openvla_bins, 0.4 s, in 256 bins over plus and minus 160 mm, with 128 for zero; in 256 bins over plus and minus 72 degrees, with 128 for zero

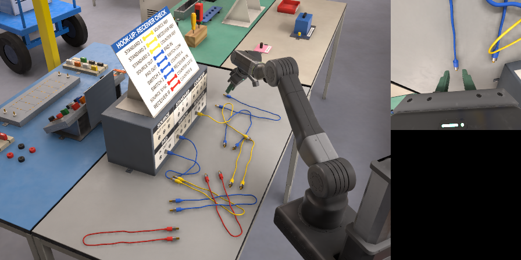R 174 -203 2085, -37 53 76, -62 47 -63, 30. Camera 1136, 0 -80 -60

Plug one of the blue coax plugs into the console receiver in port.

128 129 129 128 128 128 71
